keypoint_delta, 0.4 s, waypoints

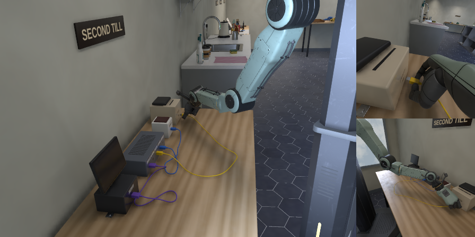R 9 641 1555, -42 89 19, 37 -2 93, 3, tips 23 41 128, 24 71 130, 8 55 75, -13 52 67. Base. Camera 668, -2 38 92, 100 5 0

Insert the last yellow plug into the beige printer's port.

R500501501501499504496498496t502510494i501492496m500500499r500500500 B500500500
